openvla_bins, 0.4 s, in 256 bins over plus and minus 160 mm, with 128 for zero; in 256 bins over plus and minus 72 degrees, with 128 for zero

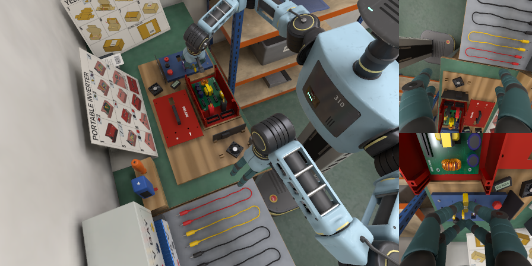R -29 -307 1019, -8 9 99, -93 35 -11, 3, tips 19 -9 131, 19 10 131, -19 5 130, -19 -5 130. L 164 97 680, 7 43 90, -86 48 -17, 112, tips 19 66 131, 19 -66 131, -19 -66 131, -19 66 131. Base. Camera 896, -6 -43 -90

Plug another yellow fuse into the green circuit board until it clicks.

148 198 96 128 128 128 0 128 128 128 128 128 128 128 128 128 128 128 128 128 128 128 128 128 128 255 128 128 128 128 128 128 128 128 128 128 128 128 128 128 128
